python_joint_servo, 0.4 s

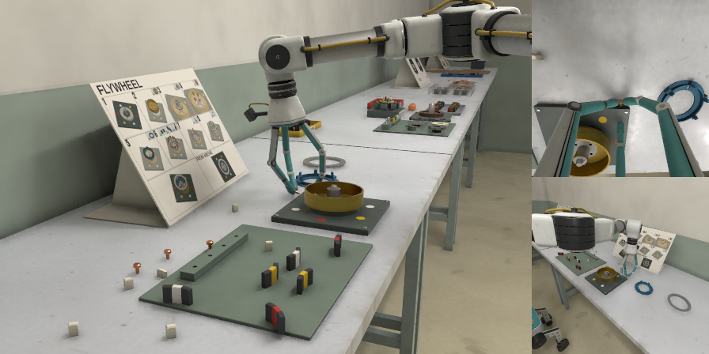R joints 103 57 -103 81 94 -91 139, 620 -484 17, -13 -7 -99, -43 -89 12, 31, tips 0 -11 200, 11 5 201, -36 22 200. Torso joints 255. Base. Camera 207 598 356, 39 -88 -26, -91 -41 0
arm.servo_j([1.801, 1.001, -1.805, 1.420, 1.634, -1.581, 2.434])
arm.gripper.move(0.031)
arm.move_thumb(0.000, -0.011, 0.200)
arm.move_index(0.011, 0.005, 0.201)
arm.move_middle(-0.036, 0.022, 0.200)
torso.move(0.255)
base.move(0.000, 0.000, 0.000)

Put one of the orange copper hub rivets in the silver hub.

arm.servo_j([1.815, 1.017, -1.824, 1.448, 1.639, -1.575, 2.444])
arm.gripper.move(0.016)
arm.move_thumb(0.000, -0.007, 0.198)
arm.move_index(0.005, -0.001, 0.199)
arm.move_middle(-0.036, 0.021, 0.200)
torso.move(0.256)
